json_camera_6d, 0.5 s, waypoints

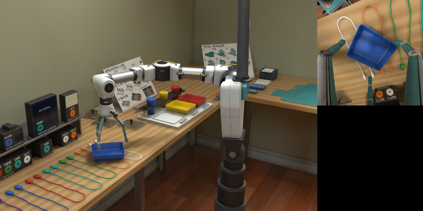R -253 179 1962, -1 93 36, -99 5 -16, 172, tips 0 -93 200, 80 46 199, -80 46 199. Base. Camera 1794, 0 -93 -35
{"arm": {"position": [-0.253, 0.179, 1.962], "rotation": [0.167, 0.355, -0.920, -0.986, 0.054, -0.159], "gripper": 0.172, "thumb": [0.000, -0.093, 0.200], "index": [0.080, 0.046, 0.199], "middle": [-0.080, 0.046, 0.199]}, "base": [0.000, 0.000, 0.000]}

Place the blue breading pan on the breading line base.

{"arm": {"position": [-0.250, 0.226, 1.969], "rotation": [0.176, 0.353, -0.919, -0.984, 0.057, -0.167], "gripper": 0.172, "thumb": [0.000, -0.093, 0.200], "index": [0.080, 0.046, 0.199], "middle": [-0.080, 0.046, 0.199]}, "base": [0.000, 0.000, 0.000]}
